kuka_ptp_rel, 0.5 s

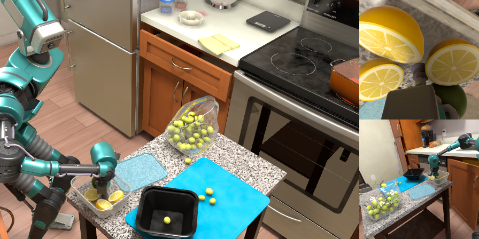R joints 135 71 -118 101 -89 73 -66, 415 -314 771, 0 0 -100, -100 -8 0, 0. Torso joints 320. Camera 697 -1186 1817, -6 79 -61, 99 13 8

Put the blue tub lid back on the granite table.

PTP_REL {A1 0.50, A2 -6.72, A3 1.13, A4 -2.09, A5 2.46, A6 0.77, A7 27.91}
